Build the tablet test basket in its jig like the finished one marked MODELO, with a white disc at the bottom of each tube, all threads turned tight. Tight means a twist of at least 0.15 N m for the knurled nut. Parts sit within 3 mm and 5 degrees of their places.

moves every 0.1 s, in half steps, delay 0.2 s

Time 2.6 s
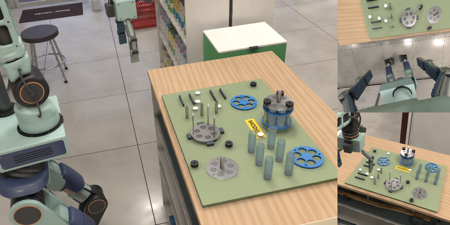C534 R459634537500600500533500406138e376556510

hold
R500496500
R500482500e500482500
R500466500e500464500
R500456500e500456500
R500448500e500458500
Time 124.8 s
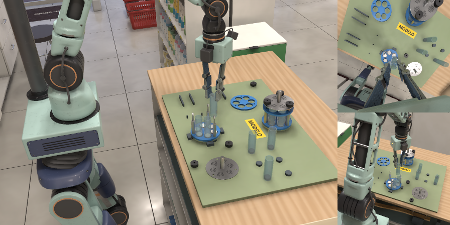C534 R524662513499600500582501443024e454542504

R500530498
R500516500
hold
hold
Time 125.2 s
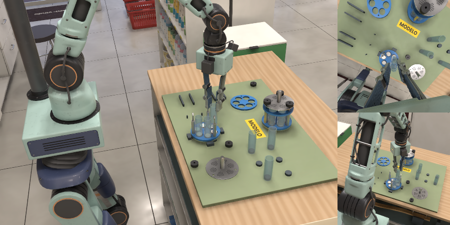C534 R524672513498600499582501443024e459544505

R500500500
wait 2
R500502500
R502506500502500500500
R502508500
R500510500
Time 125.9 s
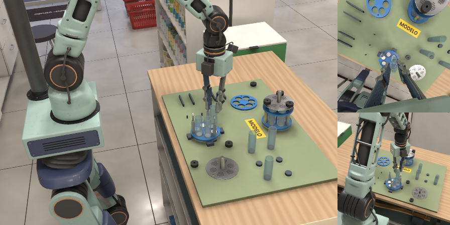C534 R524673513498600499582501443024e460545505

R500510500
R500510500
R500510500
R500510500
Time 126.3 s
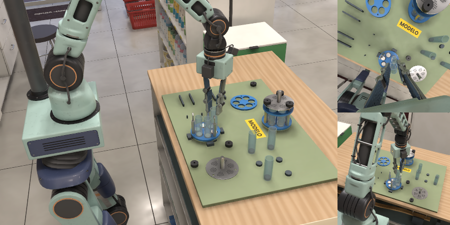C534 R524675513498600500582501443024e461545504

R500510500
R500510500
R500510500
R500508500
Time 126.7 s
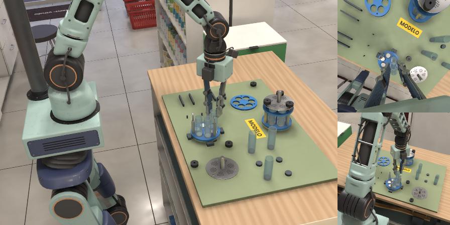C534 R524677513498600500582501443024e462546505

R500508500
R500508500
R500506500
hold
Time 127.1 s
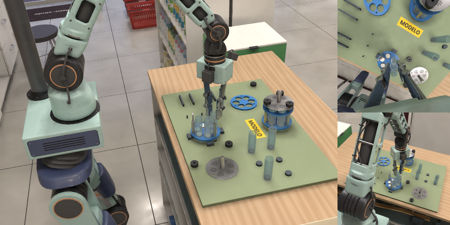C534 R524679513498600500582501443024e464547505

hold
R500500500500500502510
R500500500500500502508
hold
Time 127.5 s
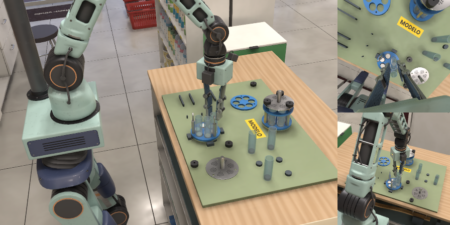C534 R524680513498600500582501443024e464547505

hold
R500498500
R500486500
R502472498
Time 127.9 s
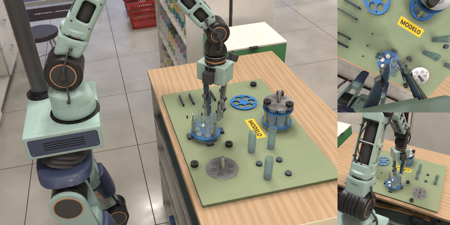C534 R524680513497600500582502443032e465547505

R508462485
R520464467500500498503
R534472443
R548482425500500500504
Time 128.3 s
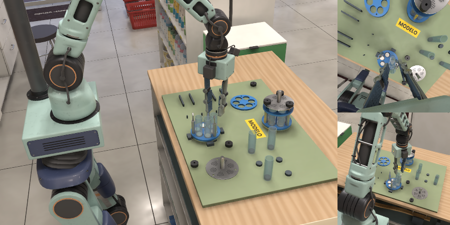C534 R525674511498600500582502443032e462546504

R554492414
R554500414
R554502412
R554506412500500498504
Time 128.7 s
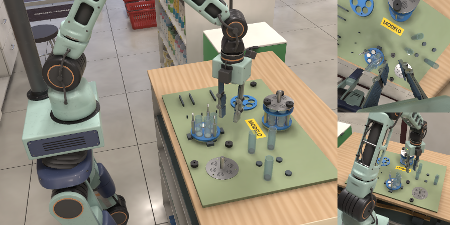C534 R536671495498600500582502443036e465548498

R554510412
R552512414
R551516420498500498500
R546518427
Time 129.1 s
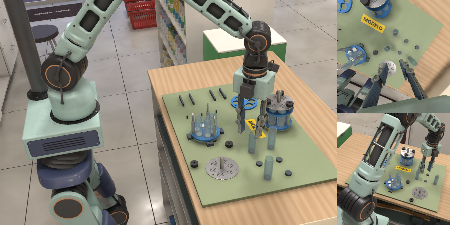C534 R546672478498600501582502443040e474555490

R535518445
R523516462
R512508482
R504502497
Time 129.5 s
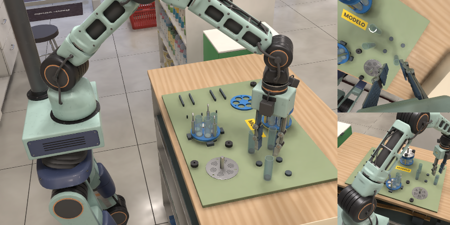C534 R557676462498600500582502443040e482563483

hold
hold
hold
R500518500500496498500
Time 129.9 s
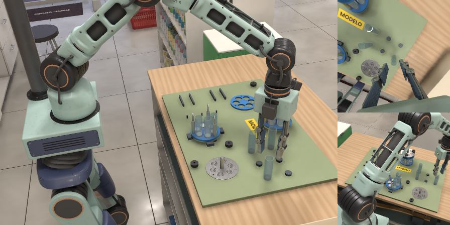C534 R558677460499600500582501443040e484565482

R500534502500494498500
R500534502500496500500
R500526502500498500500
R500514500
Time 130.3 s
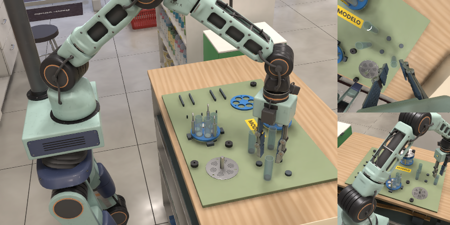C534 R557680461500600500584500445040e484566481

hold
hold
R500500500500500500477
hold
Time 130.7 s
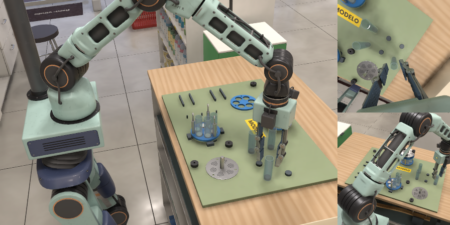C534 R558684461500600500584500446040e486568481

hold
hold
hold
hold
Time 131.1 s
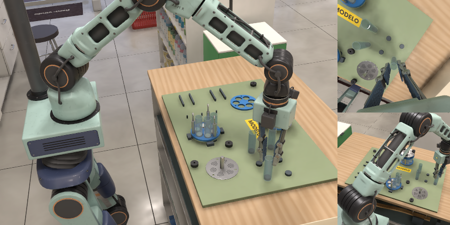C534 R558684461500600500584500446024e486568481

hold
R500500500500500500490
hold
hold
hold
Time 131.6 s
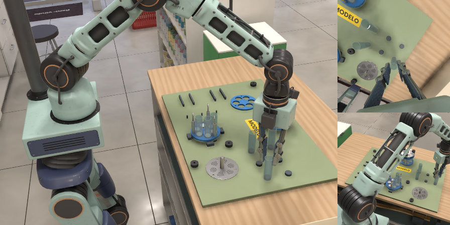C534 R558684461500600500584500446024e486568481

hold
R500486500
R498472502
R490462514500496500500e484478516
R480462527500492500500
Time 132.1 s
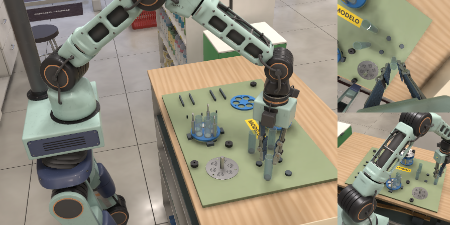C534 R558682461500600500584500446024e485567481

R464456545500490500500
R450454558500488502500
R445456566500486502500
R443460571500484502500
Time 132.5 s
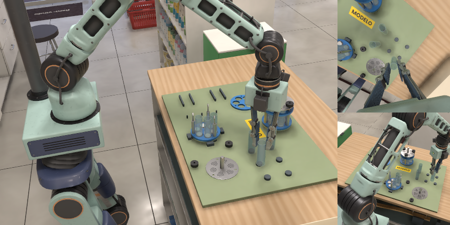C534 R553674466500600500587500450024e479560485

R442462573500484502500
R442462573500484502500
R442466573500486502500
R440470573500486502500
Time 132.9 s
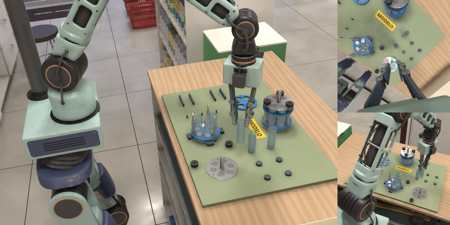C534 R540665481500600499592500460024e466549492

R438472575500484502500
R440474575500484502500
R438480577502486502500
R440490575502486502500
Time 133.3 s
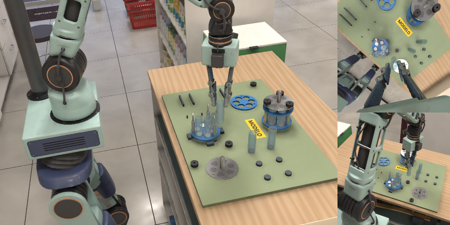C534 R525657500500600499596500473024e452541497

R445502568500486502500
R454514557500488502500
R473522534
R490522514
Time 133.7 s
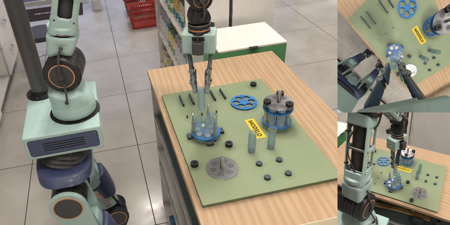C534 R514655513500600499598500482024e441537501

R498514502
R500506500
hold
hold
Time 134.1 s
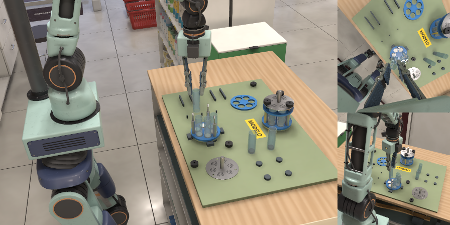C534 R510660518499600499599501484024e441538502

hold
R500514500500498502500
R500532500
R502546500502500502500
R500550500
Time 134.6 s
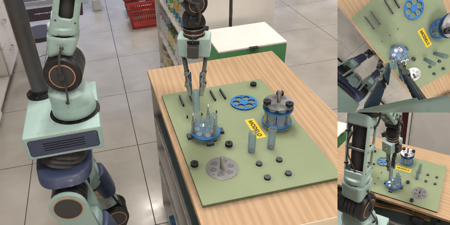C534 R510661518499600500599501485024e443538502

R500544500
R500532500
R500516500
R500506500
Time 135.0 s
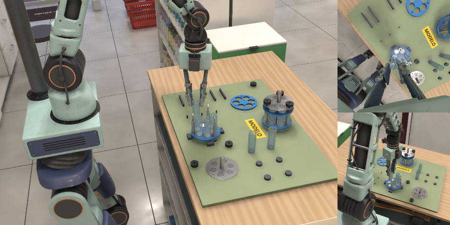C534 R510671518498600501599502485024e450540502

hold
R500500500
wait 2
R500502500
R500506500
R502510500
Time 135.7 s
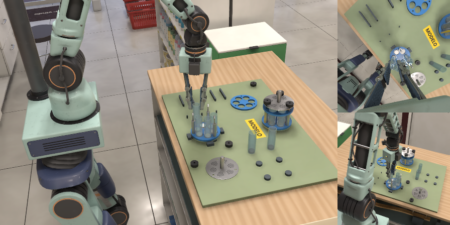C534 R510673518498600501599502485024e451541502

R502510500
R500510500
R498512500
R500512500
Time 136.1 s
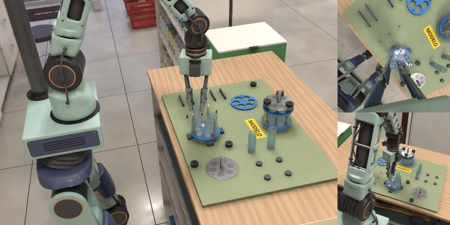C534 R510675518498600501599502485024e453541503

R500510500
R500508500
R500508500
R500510500
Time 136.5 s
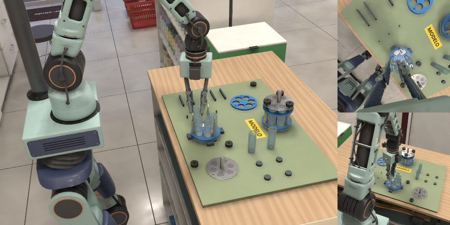C534 R510677518498600500599502485024e454542503

R500510500
R500508500500500498500
R500506500
R500504500
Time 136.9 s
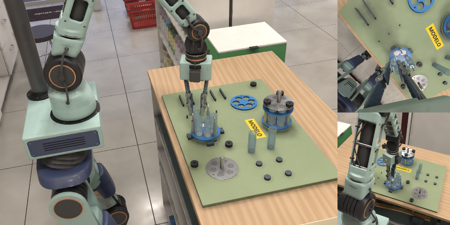C534 R510679518498600500599502485024e456543503

hold
R500502500
hold
R500500500
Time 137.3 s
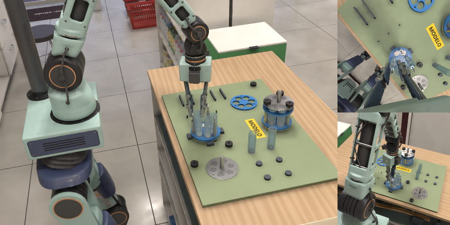C534 R510680518499600500599501485024e456543503

R500500500500500500510
R500500500500500500508
hold
hold
R500490500
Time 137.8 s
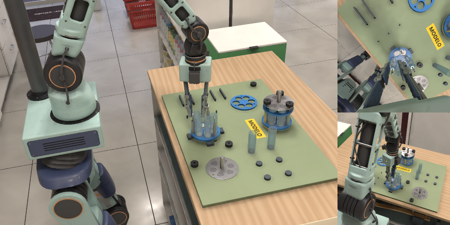C534 R510681518499600500599501485030e456543503

R500476500
R508460499500504500500
R522450497500508500500
R542454486498512500504
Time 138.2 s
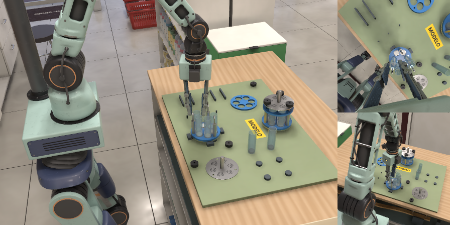C534 R510679518499600500599501485032e454542503

R564470467498516500500
R578488451500518500505
R583500444500520500500
R585508442500520500500
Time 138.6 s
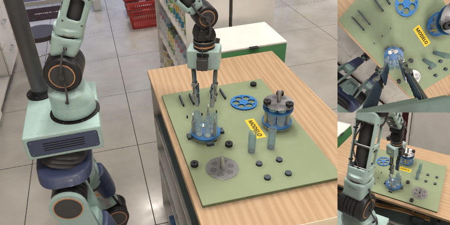C534 R519669514499600500597501476036e454542502

R584516440500520498500
R576522441500518498504
R571524444500518498500
R558524455500514498500
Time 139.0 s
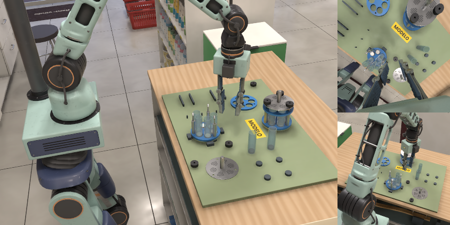C534 R538670502498600500593502462037e467549498

R540522468500508498500
R522516483500504498500
R509508493
hold
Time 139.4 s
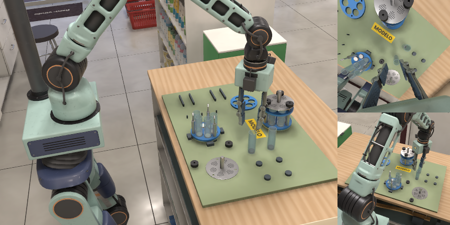C534 R550676492498600500588502453041e478557495

hold
hold
hold
R500518500
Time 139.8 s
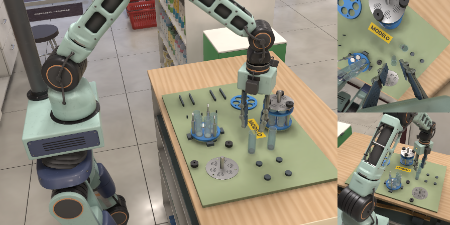C534 R551677491499600500588501452041e479558494

R500534498
R500534498
R500524500
R500514500
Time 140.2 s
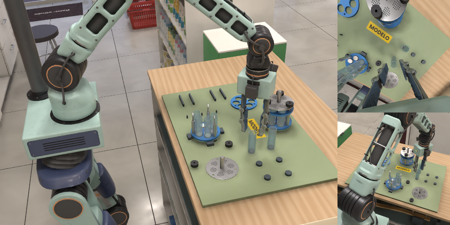C534 R551680491499600500588501452041e480559494

hold
hold
R498498500500500500475
hold
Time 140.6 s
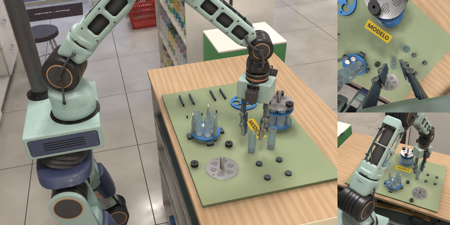C534 R551684491499600500588501452041e482561494

hold
hold
hold
hold
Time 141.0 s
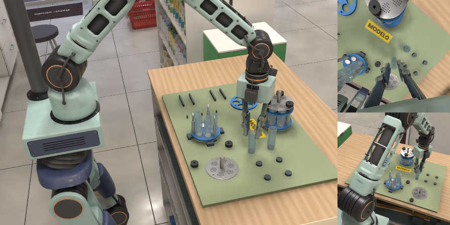C534 R551684491499600500588501452024e481561494

hold
R500500500500500500490
hold
hold
hold
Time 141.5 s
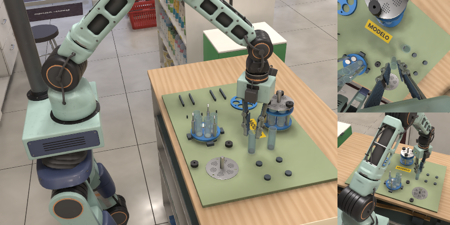C534 R551683491499600500588501452024e481561494

hold
R500486500
R500472502
R489460510
R477454521498502500500
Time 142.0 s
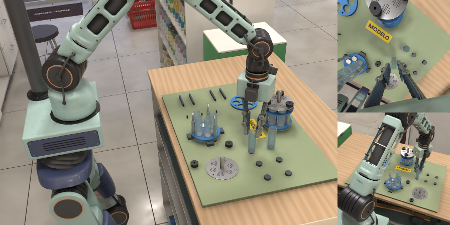C534 R551681491499600500588501452024e481560494

R461446536
R448442546
R441444553
R439448555502502502500
